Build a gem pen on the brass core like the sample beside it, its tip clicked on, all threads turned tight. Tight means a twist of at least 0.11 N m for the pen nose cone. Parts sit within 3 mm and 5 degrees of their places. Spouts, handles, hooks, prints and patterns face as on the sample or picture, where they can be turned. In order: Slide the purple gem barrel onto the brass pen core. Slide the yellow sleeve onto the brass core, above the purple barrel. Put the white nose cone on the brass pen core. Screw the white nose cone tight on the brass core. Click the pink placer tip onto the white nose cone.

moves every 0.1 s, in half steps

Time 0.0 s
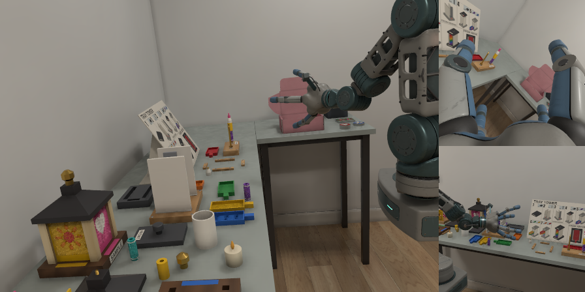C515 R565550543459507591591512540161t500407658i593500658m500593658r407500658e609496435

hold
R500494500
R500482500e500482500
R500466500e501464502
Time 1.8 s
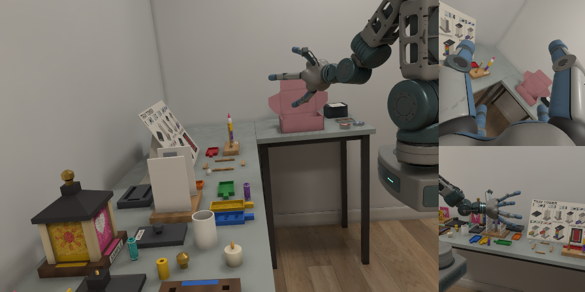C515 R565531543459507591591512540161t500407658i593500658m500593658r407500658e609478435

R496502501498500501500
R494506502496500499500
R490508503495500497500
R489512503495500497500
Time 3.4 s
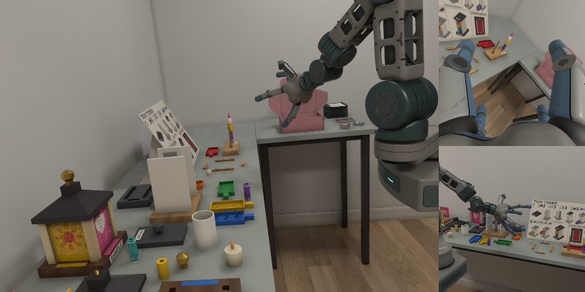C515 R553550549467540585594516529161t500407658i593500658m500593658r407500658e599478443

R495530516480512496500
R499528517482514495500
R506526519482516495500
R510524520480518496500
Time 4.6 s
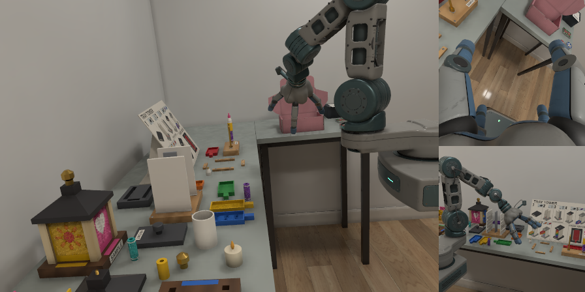C515 R568562560512571570595513471161t500407658i593500658m500593658r407500658e594477467

R553496511492538500500e513500550
R555494510492540500500e518500551
R557492503494542502500e521502550
R558490499497542503500e523502549
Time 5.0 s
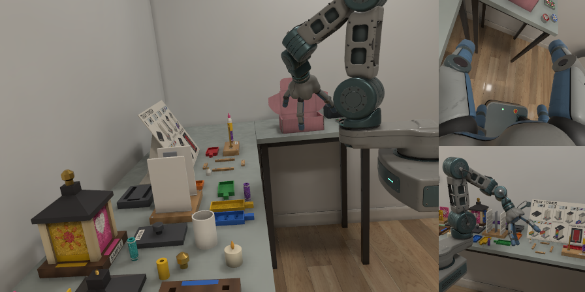C515 R581561561530574560582512444161t500407658i593500658m500593658r407500658e598478477

R547496503495534504500e525500553
R502520512486500502500e524498558
R425550502466444498500e523500549
R367564469452398494500e523500533
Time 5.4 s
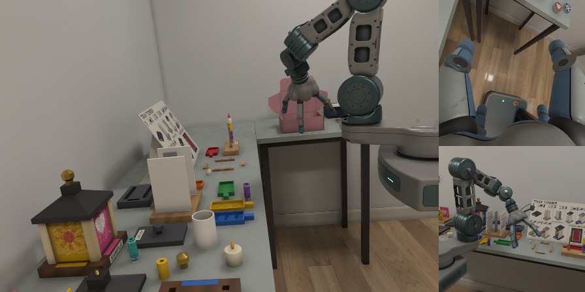C515 R575567561522583551590503456161t500407658i593500658m500593658r407500658e603478488

R347554431451376496500
R352536405456370501500
R367520386464368505500
R385506370471366509500
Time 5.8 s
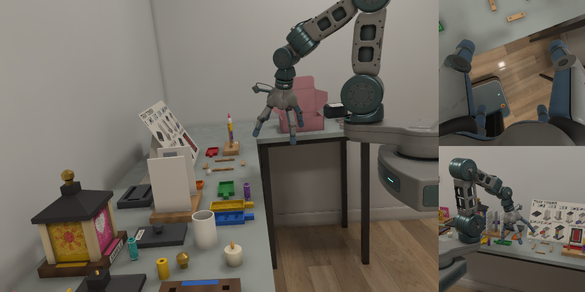C515 R544575540485595526589501547161t500407658i593500658m500593658r407500658e608478491

R405490360477370513500e532502517
R435484384484402515500e532500528
R465488431490452516500e525500534
R479494467493486512500e521498535
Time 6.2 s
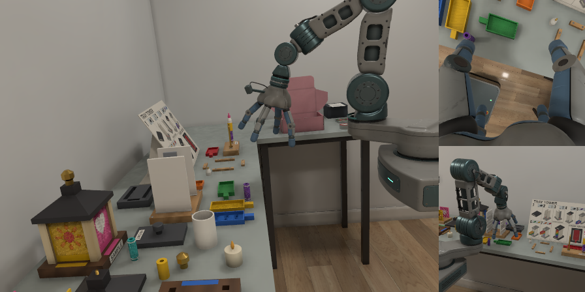C515 R532572520468595505550513586161t500407657i593500658m500593658r407500658e614478496

R487496479493500511500e518498532
R491496478495504510500e519498528
R494496475494504508500e520500525
R498498473494502508500e517500522
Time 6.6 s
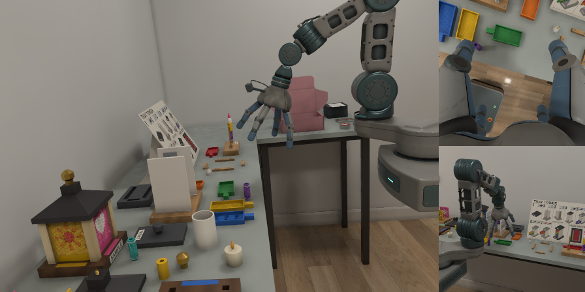C515 R531572515463593502551519584161t500407657i593500658m500593658r407500658e617478502

R500498473494502508500e518500518
R501498470496502507500e517498516
R501498468495502506500e517500514
R503498468494500506500e516500512
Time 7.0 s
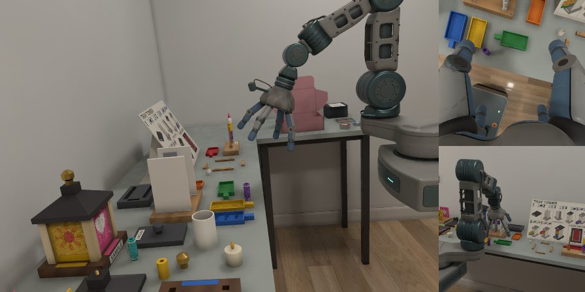C515 R531571509458591500551524583161t500407657i593500658m500593658r407500658e621477505

R505496469494500506500e516500510
R507496469495500506500e514498506
R507498469495502504500e514500504
R505500469495502504500
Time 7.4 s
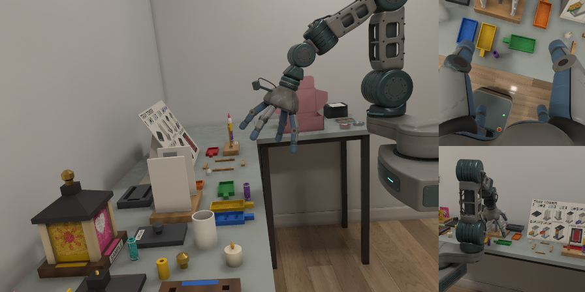C515 R532571502455589497551529581161t500407657i593500658m500593658r407500658e624477507

R508498472495500504500
R506498473495500504500
R505498475495500504500
R506500477
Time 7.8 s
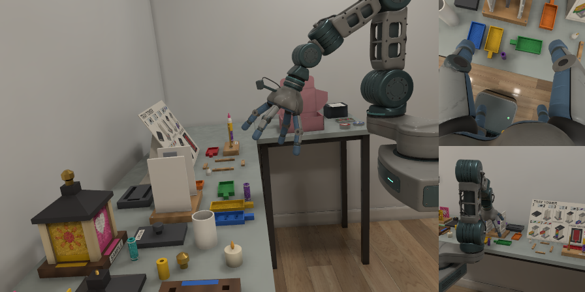C515 R533571497452588494550533580161t500407657i593500658m500593658r407500658e626477507

R506500479499500502500
R505498484497500503500
R505498488
R503500491
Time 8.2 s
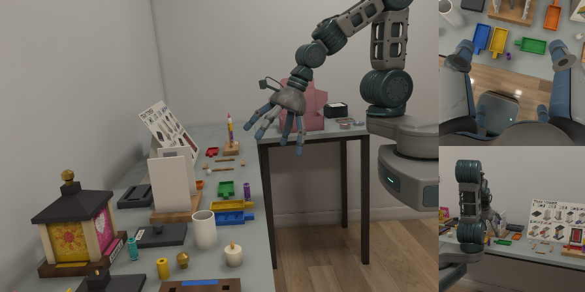C515 R534570493451587493550535579161t500407657i593500658m500593658r407500658e628478507

R502500493
R501500496
hold
hold
R487508498t500502500i498500500m500498500r502500500
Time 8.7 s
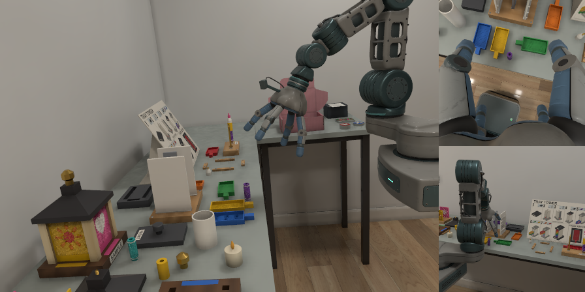C515 R534570492451587493550535579161t500407658i593500658m500593658r407500658e628478507

R469518495t500512500i488500500m500488500r512500500
R441534491
R421546486499500498500t500511500i489500500m500489500r511500500
R412556485t500511499i490500499m500490499r510500499
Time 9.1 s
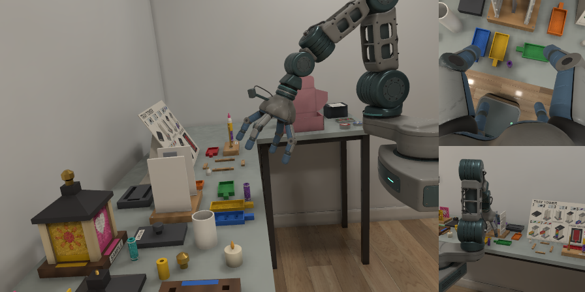C515 R523577491452587492550534579144t500419658i582500658m500582658r418500658e613478505

R419558487t500511500i489500500m500489500r511500500
R443550492500502500500t500511500i489500500m500489500r511500500
R469536495t500512500i489500500m500489500r511500500
R489518497t500512500i489500500m500489500r511500500
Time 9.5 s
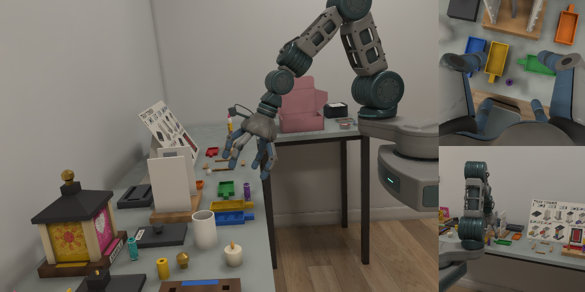C515 R511587489453588492551534579118t500433658i569500658m500569658r431500658e594482501

R498506501t500511500i489500500m500489500r511500500
Rt500512500i489500500m500489500r511500500
Rt500512500i489500500m500489500r511500500
Rt500512500i488500500m500488500r512500500
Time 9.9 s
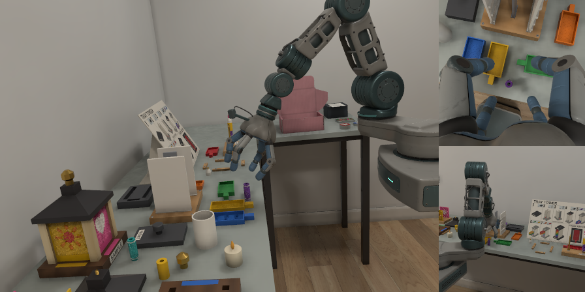C515 R510588489452588493551534579090t500448658i557500658m500557658r443500658e594482501

Rt500512500i488500500m500488500r512500500
Rt500512500i488500500m500488500r512500500
R501506498t500513500i487500500m500487500r513500500
R505518494t500511500i487500500m500487500r513500500
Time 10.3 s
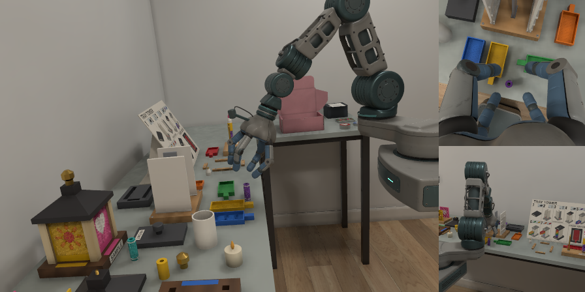C515 R510589489452588493551534579061t500463658i543500658m500543658r457500658e593482501

R506534494t500506500i487500500m500487500r513500500
R506552494t500505498i493500498m500493498r507500498e471520494
R506560494t500516494i478500491m500478491r522500491
R505560496t500505498i492500497m500492497r508500497
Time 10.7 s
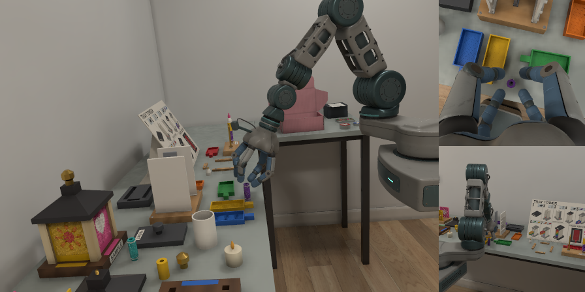C515 R512598487453588493551534579037t500473656i529500656m500529656r471500656e587485500

R501550498t500509496i483500493m500483493r517500493
R500536500t500491503i508500504m500508504r492500504
R501520502t500492503
Rt500492504i512500506r488500506
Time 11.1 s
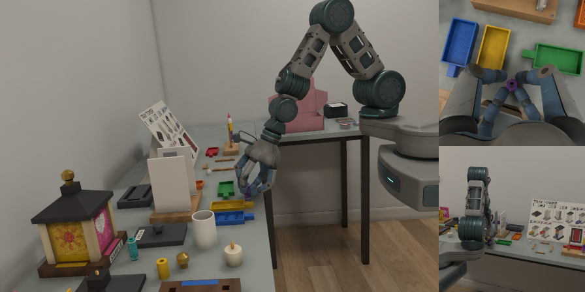C515 R512607487452588493551534579032t500473656i524500655m500524655r476500655e581489499

Ri506500503r494500503
Ri502500501r498500501
hold
Rt500506500i493500500m500495501r507500500
Rt500512500i487500500m500489501r513500500
